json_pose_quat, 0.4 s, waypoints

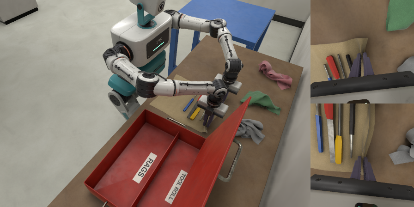R 555 -142 14, 0 0 -100, 100 2 0, 9. L 551 36 14, 1 1 -100, 100 2 1, 8. Base. Camera 704 -803 904, -38 53 -76, 81 59 1
{"right": {"position": [0.555, -0.142, 0.014], "rotation": [0.001, -0.701, -0.713, -0.002], "gripper": 0.009}, "left": {"position": [0.551, 0.036, 0.014], "rotation": [0.000, 0.700, 0.714, 0.005], "gripper": 0.008}, "base": [0.000, 0.000, 0.000]}

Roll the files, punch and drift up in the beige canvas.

{"right": {"position": [0.548, -0.143, 0.012]}, "left": {"position": [0.544, 0.036, 0.012], "rotation": [-0.001, 0.700, 0.714, 0.003], "gripper": 0.009}}
